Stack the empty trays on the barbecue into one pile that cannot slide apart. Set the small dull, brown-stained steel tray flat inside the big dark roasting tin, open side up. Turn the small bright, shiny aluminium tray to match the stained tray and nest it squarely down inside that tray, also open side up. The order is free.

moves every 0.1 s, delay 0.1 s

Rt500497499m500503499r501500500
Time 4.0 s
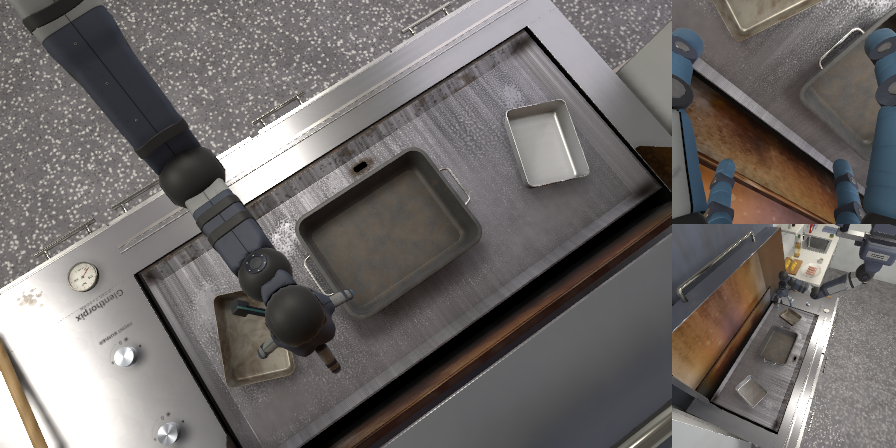C577 R487717257500600500583500556150t500414647i586500647m500586647r414500647e448674308

Rt500483491r505500501
Rt500482489r517500505
Rr517500505
Rr517500504
Rt500498499r517500503
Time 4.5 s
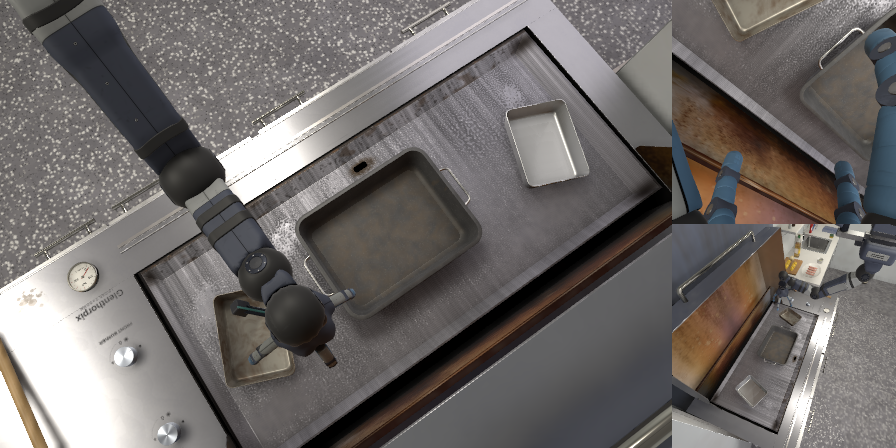C577 R487717257500600500583500556150t500397636i586500647m500588646r429500651e448674308

Rr517500502
Rr517500501
Rr517500500
Rr517500499
Rr517500498
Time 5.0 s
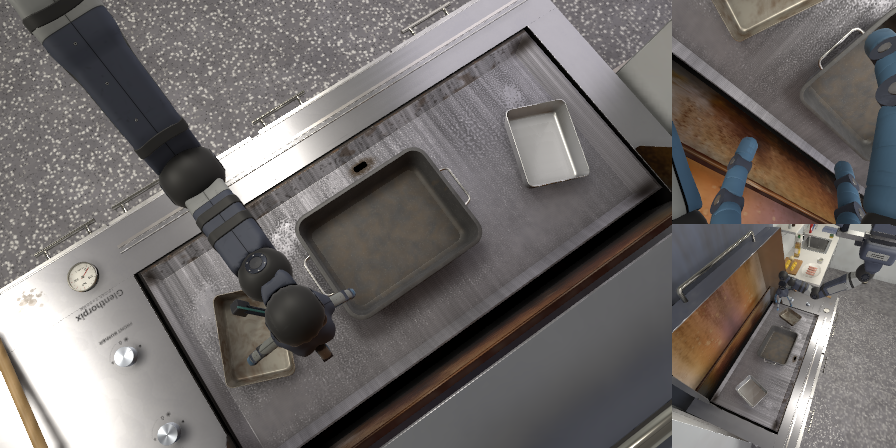C577 R487717257500600500583500556150t500395636i586500647m500588646r453500653e448674308

Rr516500498
Rr516500497
Rr516500496
R499500500498502498500r516500495
R498501501494505495500r515500494
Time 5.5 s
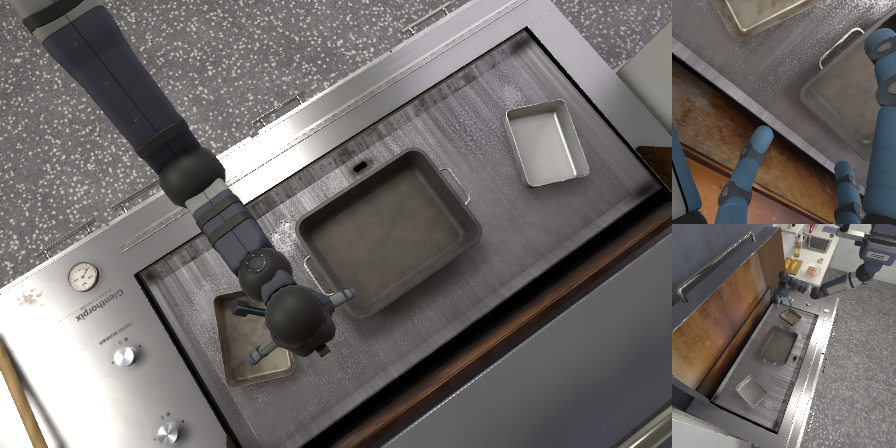C577 R487716257500600499583500556150t500395636i586500647m500588646r477500649e448674308

R495502502490510491500r515500494
R493502502488514488500r514500493
R490504502488520486500t500499500r514500492
R488506503489527483500t500499499r513500491
R486508503492531481500t500498499r513500491
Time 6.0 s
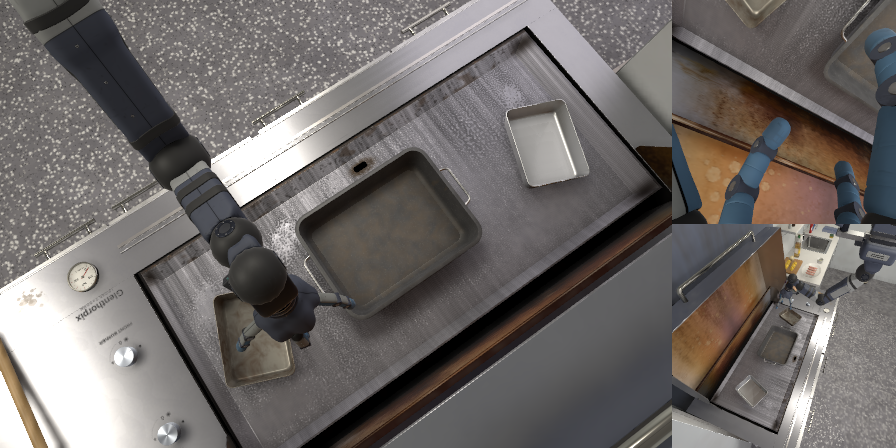C577 R484718257517596478594490532150t500395636i586500647m500588646r498500639e439686318

R485510503495534480500r512500490
R485511502498535480500r512500490
R484513502501535479500r511500489
R484514502503535479500t500499500r509500489
R484516503505535479500r506500491
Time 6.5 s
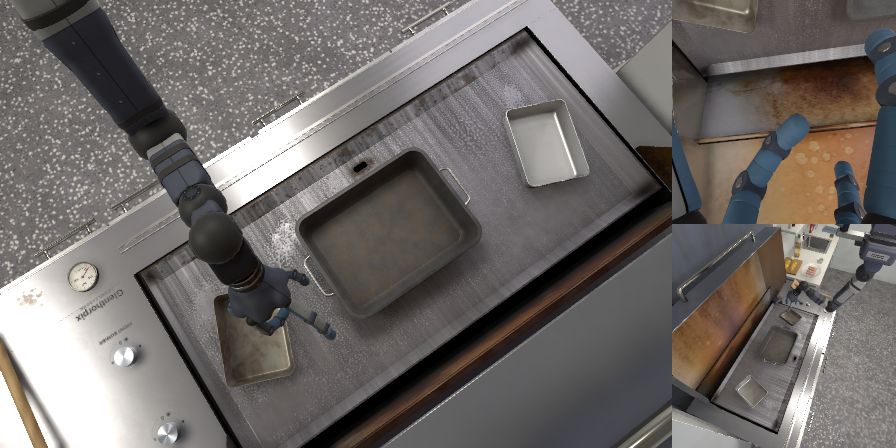C577 R476723258530585457585456472150t500393635i586500647m500588646r516500625e425697334

R484516502506535479500r504500493
R484517502507534479500t500500499r503500494e481506520
R485517501508534479500r502500494
R486516502509534478500r501500495
R489515503509534479500r501500495
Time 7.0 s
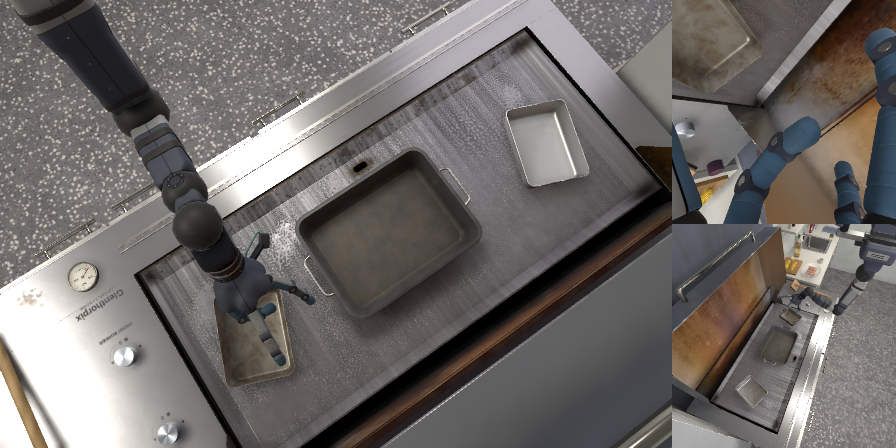C577 R468732259531579447528439426150t500392634i586500647m500588646r521500614e416701346

R487516502510534479500t500499500r500500495
R488517501510534480500t500499500r500500495
R486518501509534480500r500500495
R487518502509534480500r500500495
R486520502509535480500r500500495
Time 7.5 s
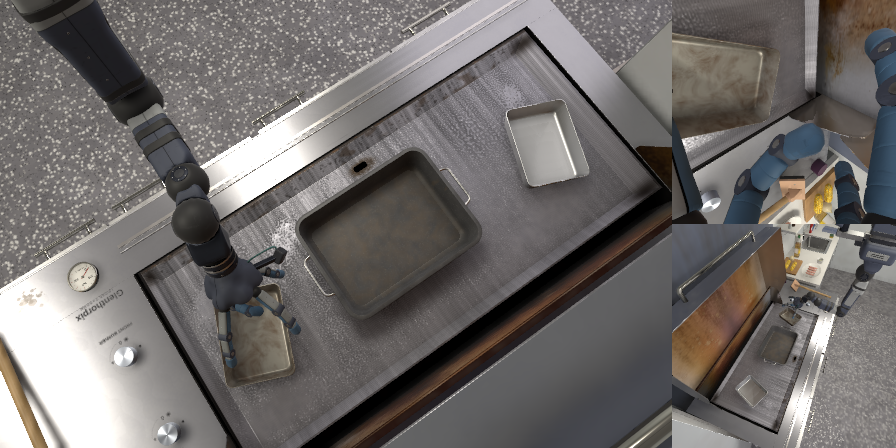C577 R461740260526577443455457422150t500391634i586500647m500588646r522500606e412702352

R487520501508535481500r500500495
R486520502508533482500r500500495
R488519502507530484500r499500495
R489518501506526487500r499500495
R491514501505520489500r499500495
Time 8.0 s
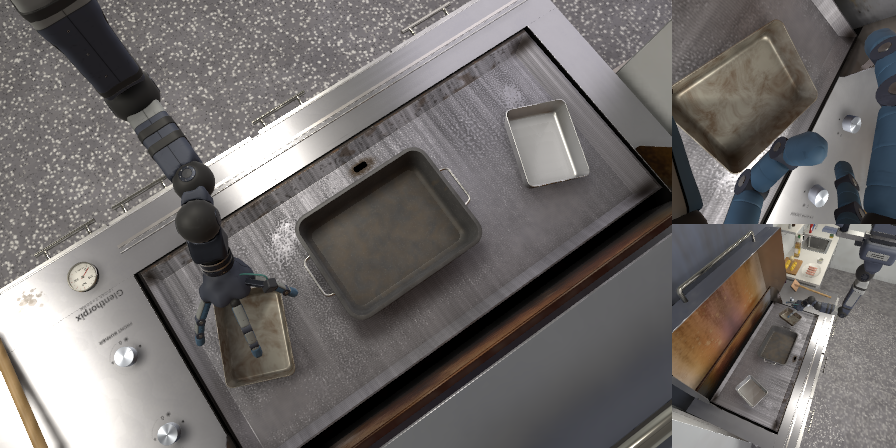C577 R454751261517579441409490461150t500391634i586500647m500588646r521500598e411702355

R493511501503516492500
R495508501502510495500
Rr500500499
hold
hold
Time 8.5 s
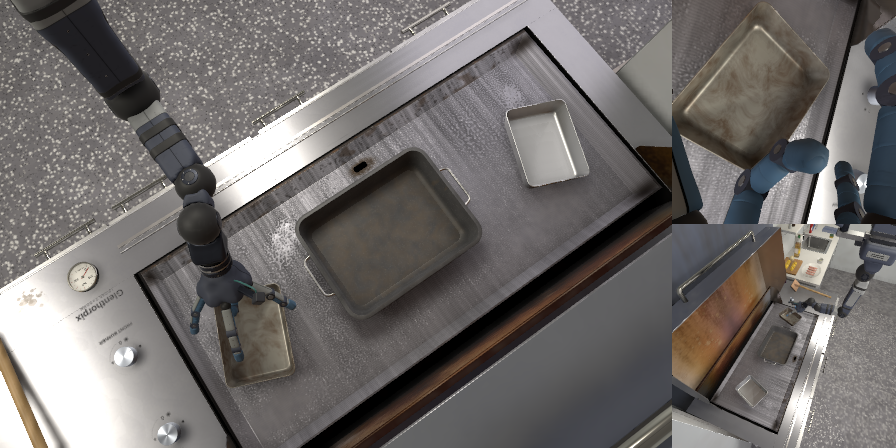C577 R451755261514580441402502480150t500391634i586500647m500588646r521500594e411702355

R500501499
R502506494
R503512489
R504521484
R504529482500499500500
R503535486
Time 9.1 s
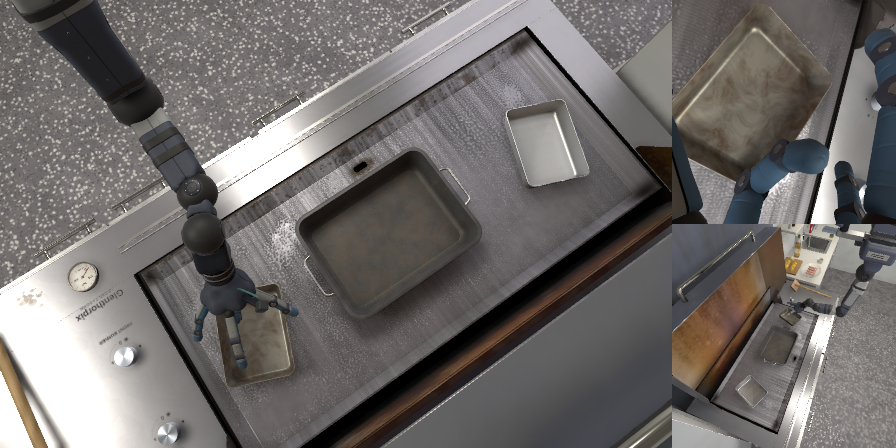C577 R452761257513580441402501479150t500391634i586500647m500588646r521500594e413702351

R502537493
R501532498
R500523500
R499515501
R500509500
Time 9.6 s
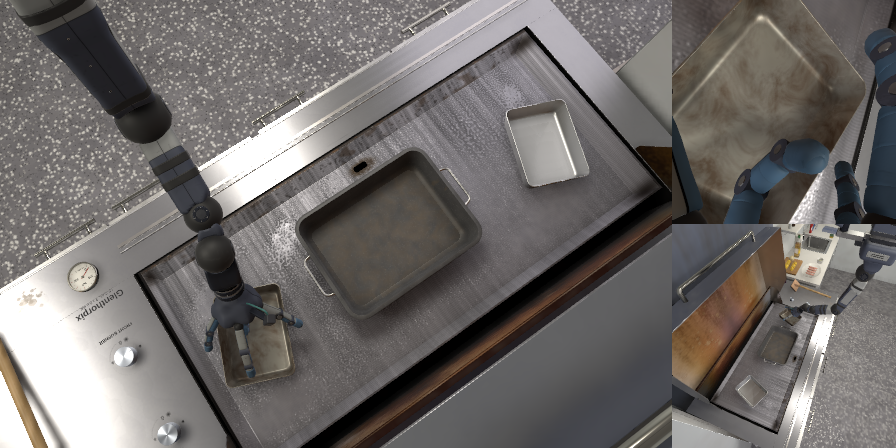C577 R453778253514580441402501479150t500391634i586500647m500588646r521500594e417700344

R500504500
hold
hold
hold
Rt500518511m500499500
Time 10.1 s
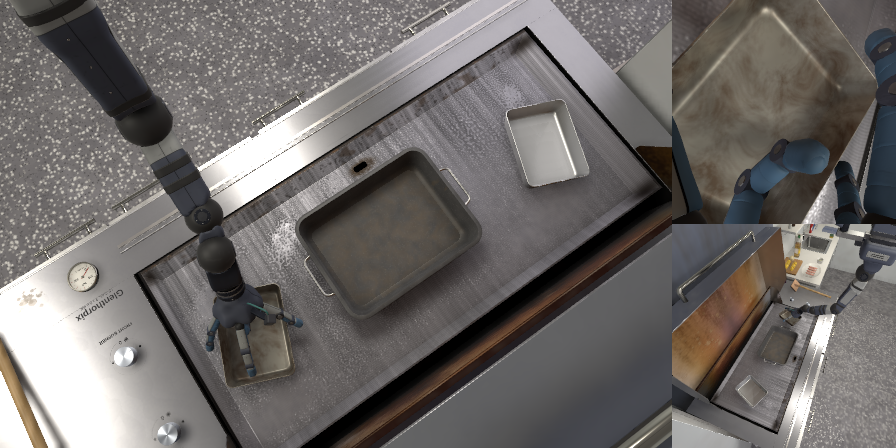C577 R453780253514580441402501479150t500391634i586500647m500588646r521500594e418700343

hold
Rt500518510
Rt500513505m500498500
Rt500512504
Rt500512503m500498500
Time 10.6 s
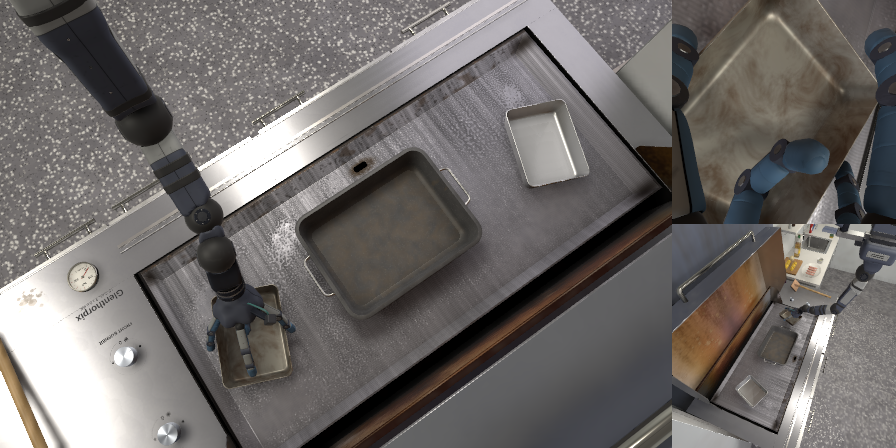C577 R453780253514580441402502478150t500413646i586500647m500586646r521500594e418700343

Rt500512502m500497500
Rt500512502
Rt500513501
Rt500514501m500494502
Rt500515501
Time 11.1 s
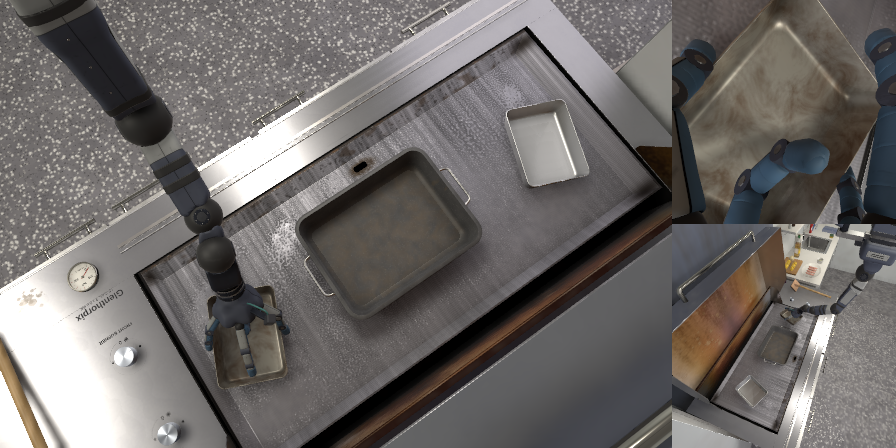C577 R453780253514580441402502479149t500424648i586500647m499589644r521500594e418700343

Rt500518501
Rt500520500m501490503
R500498499
R500495499
R500490500
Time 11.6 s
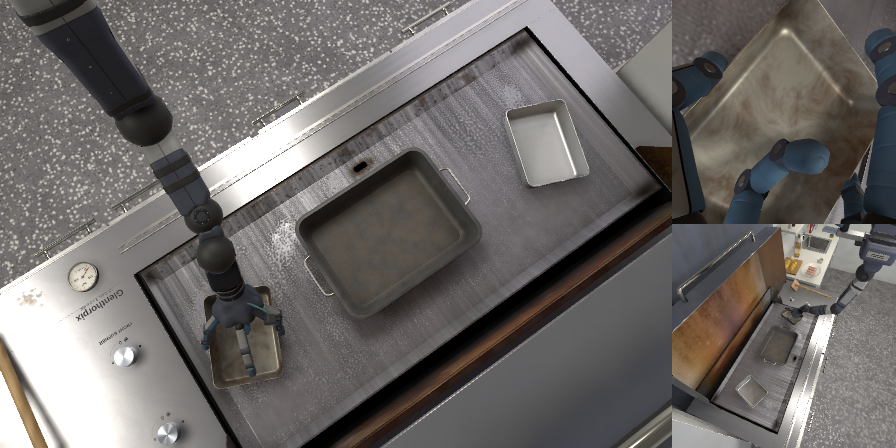C577 R453780253514580441402502479146t500434647i586500647m499596640r521500594e418700343

R500485501
R500477500
R501469499
R500466499
R500468499
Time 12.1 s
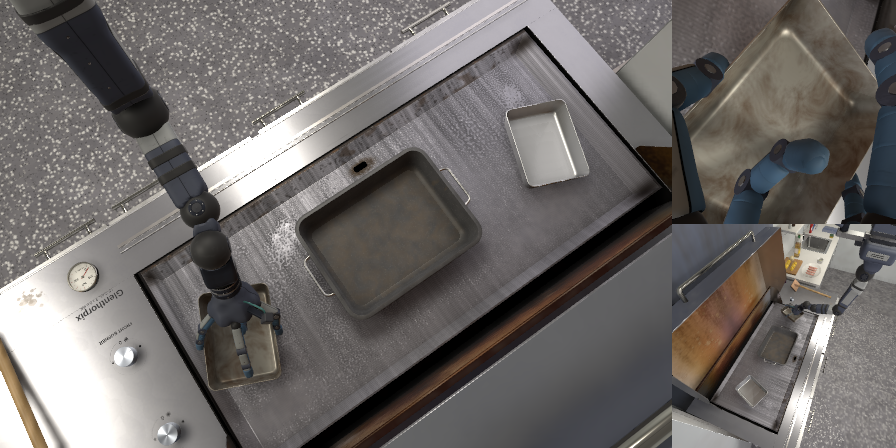C577 R453768253514580441402502478146t500435647i586500647m499597639r521500594e416701346

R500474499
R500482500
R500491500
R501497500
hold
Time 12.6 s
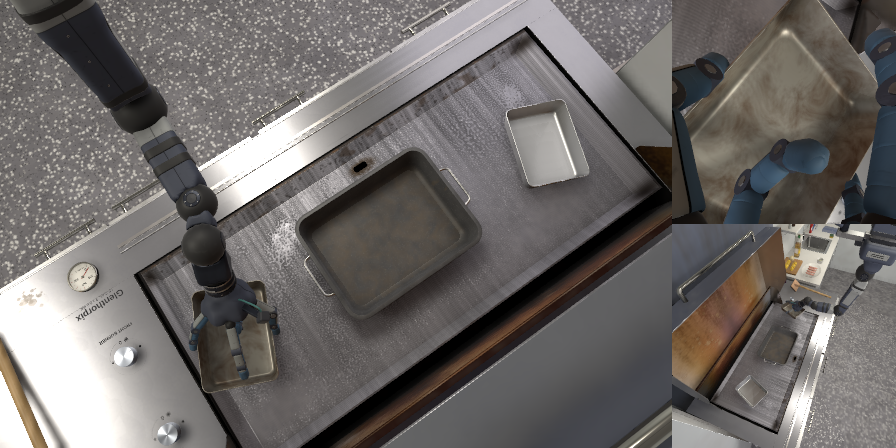C577 R453758253514580441402502479146t500435647i586500647m499597639r521500594e415701348

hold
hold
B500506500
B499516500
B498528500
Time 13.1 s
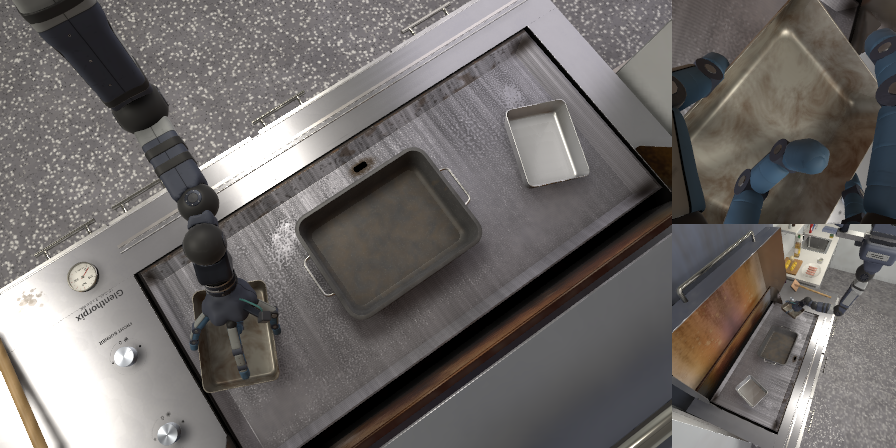C577 R454758253514580441402501478146t500435647i586500647m500597639r521500594e415701349

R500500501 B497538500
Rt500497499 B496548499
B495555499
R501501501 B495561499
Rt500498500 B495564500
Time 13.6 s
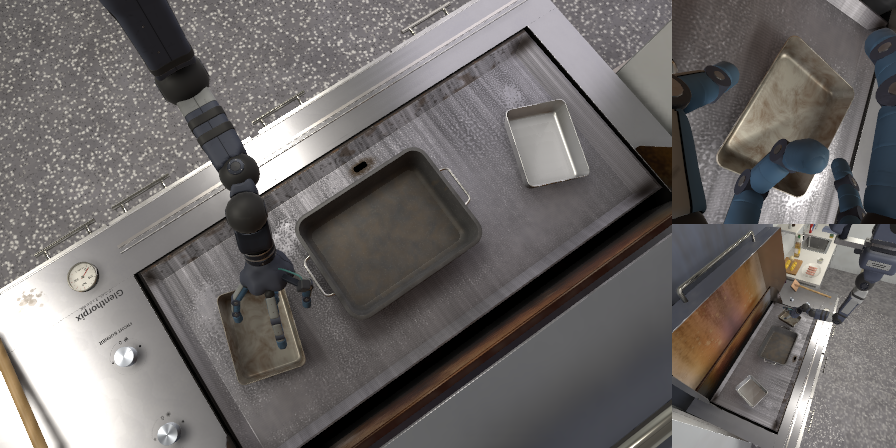C577 R473758269514580441402501479123t500443647i586500647m500582646r521500594e432701362

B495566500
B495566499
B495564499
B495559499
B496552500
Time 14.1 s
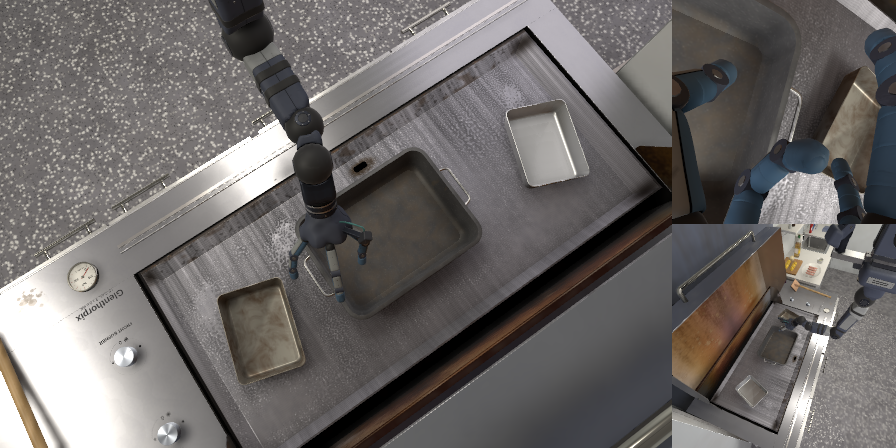C577 R501758291514580441402501479124t500441647i586500647m500582646r521500594e460701384

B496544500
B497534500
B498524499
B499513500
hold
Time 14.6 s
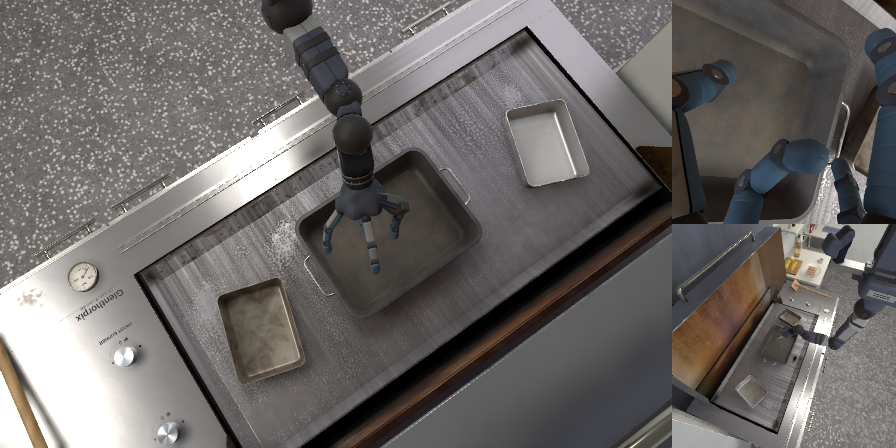C577 R516758303514580441402501479124t500441647i586500647m500582646r521500594e477701398

hold
hold
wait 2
Rt500494502m500500502
Rt500485499m500500501
Rt500480497m500501501
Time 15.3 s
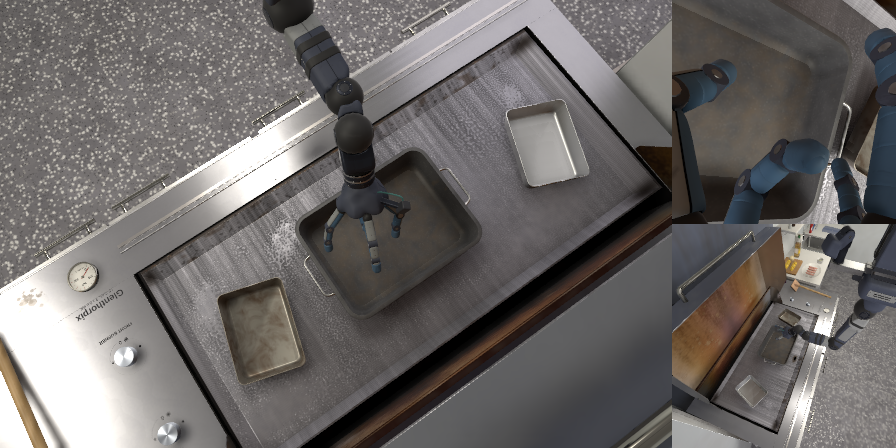C577 R516758303514580441402501479126t500440647i586500647m500582646r521500594e478701398

Rt500481496m500504500
Rt500486497m500504499
Rt500490498m500505499
Rt500492498
Rt500492498
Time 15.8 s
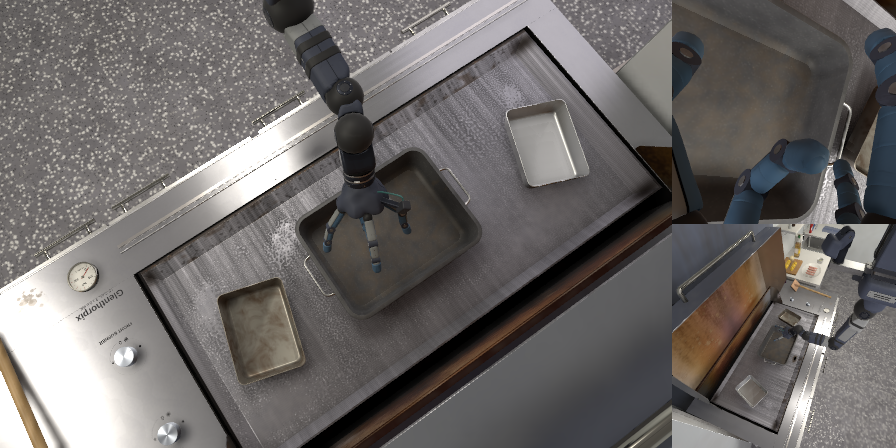C577 R516758303514580441402501479150t500415644i586500647m500586646r521500594e478701398

Rt500493498
Rt500493498
Rt500493498
Rt500493497
Rt500503503
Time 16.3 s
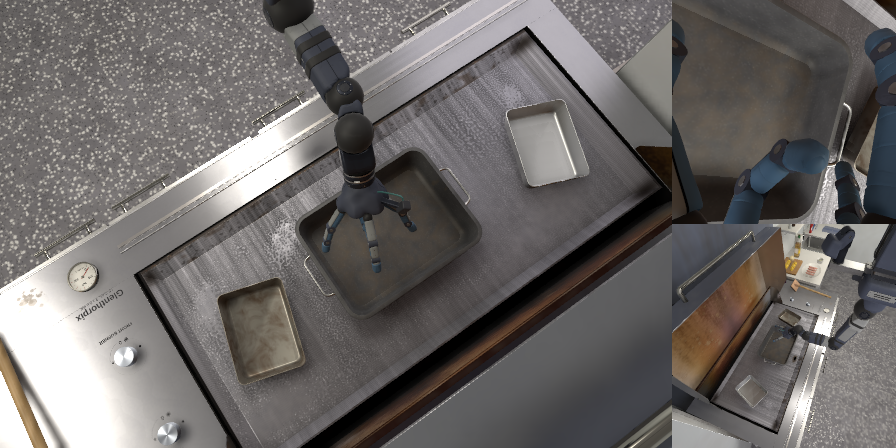C577 R516758303514580441402501479150t500403640i586500647m500588646r521500594e478701398

Rt500492495
Rt500491495
Rt500489493
hold
Rt500499499
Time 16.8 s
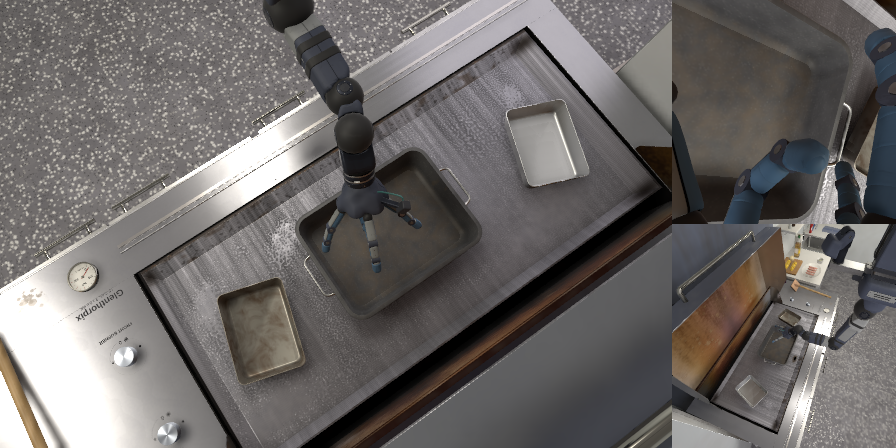C577 R516758303514580441402501479150t500392635i586500647m500588646r521500594e478701398

hold
hold
hold
hold
B500496500
B502486500
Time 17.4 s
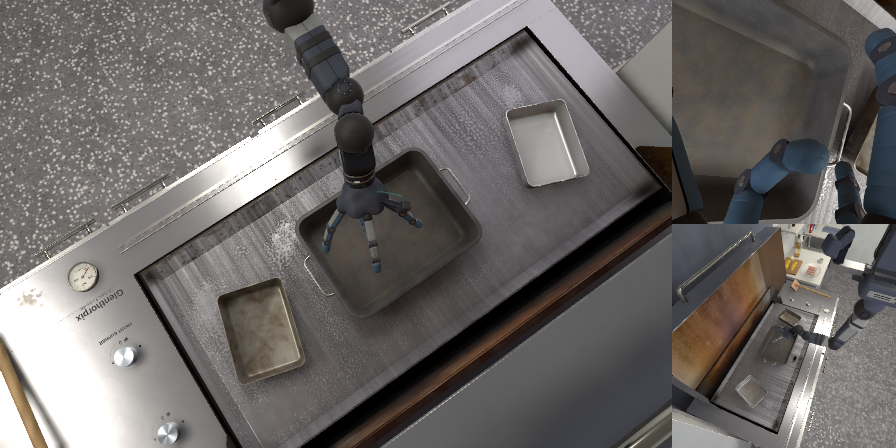C577 R516758303514580441402501479150t500391634i586500647m500588646r521500594e478701398

B503471500
B505457499
B506448499
B507443500
B507442500
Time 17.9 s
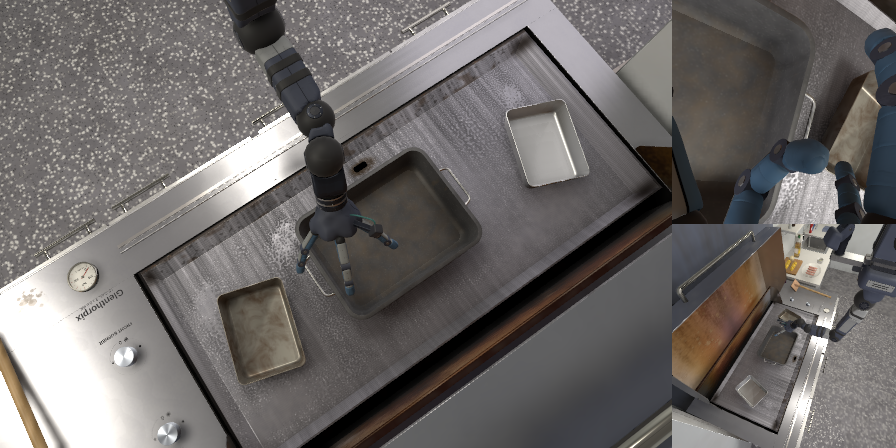C577 R501758290514580441402501479150t500391634i586500647m500588646r521500594e465701387

B506446499
B505455499
B504467500
B502481500
hold
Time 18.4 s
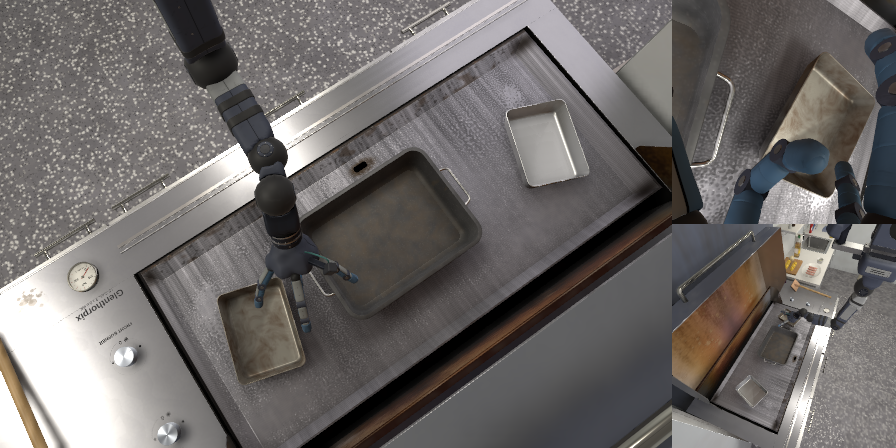C577 R481758273514580441402501479150t500391634i586500647m500588646r521500594e445701370

hold
hold
hold
hold
R497495498
R493490496500499500500
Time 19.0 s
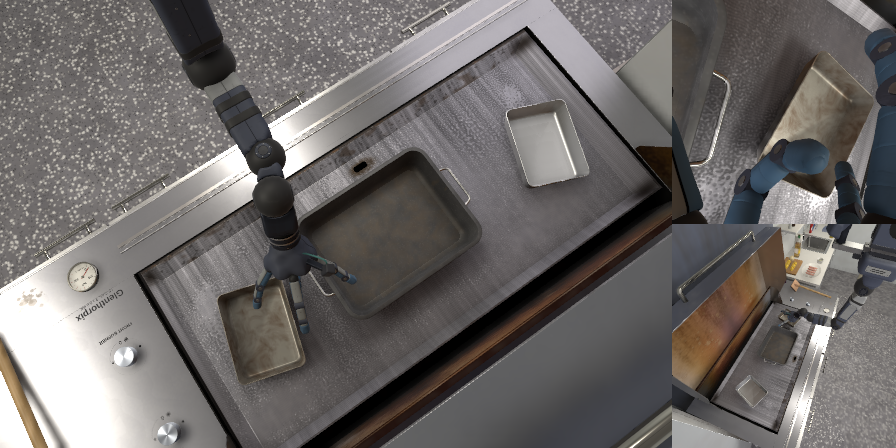C577 R481758274514580441402501479150t500391634i586500647m500588646r521500594e444701369

R484492491499498500500
R474497485499497500500
R467500482499496500500
R465500482499496499500
R465500484499496499500
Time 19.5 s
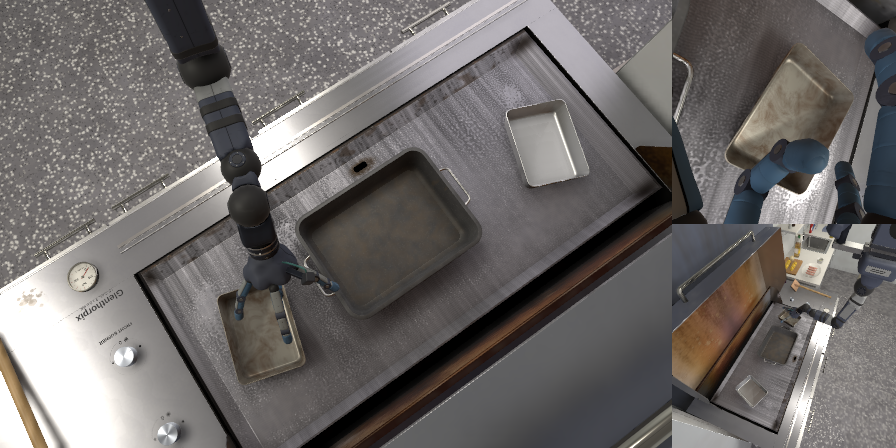C577 R471755268516579441403501475150t500391634i586500647m500588646r521500594e441701368

R467500486499496499500
R474500490499497500500
R482500493499498500500
R491500497
hold
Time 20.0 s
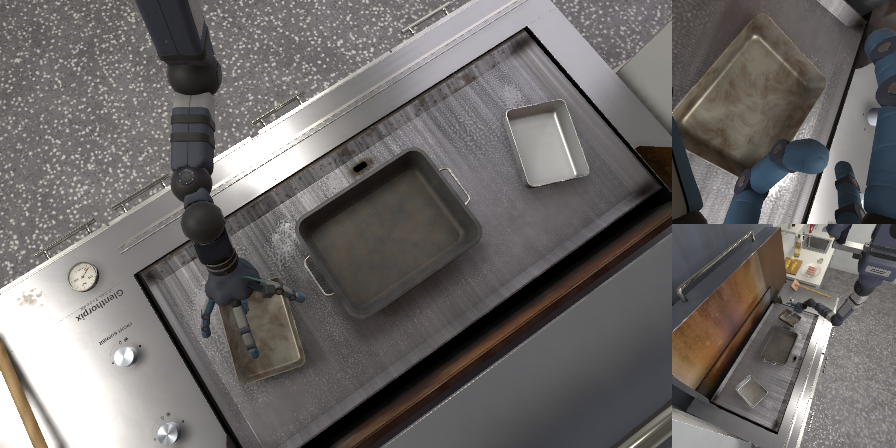C577 R456755261520578441405501469150t500391634i586500647m500588646r521500594e438701364

R500500500
hold
R501501499
R502506496
R503514491
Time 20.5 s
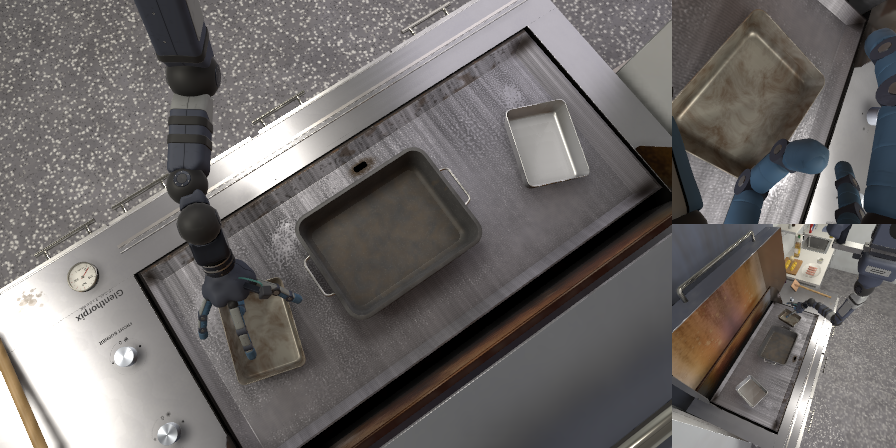C577 R455756261521578441405501469150t500391634i586500647m500588646r521500594e437701364

R504523488
R505531487
R503536491
R501536496
R501531500
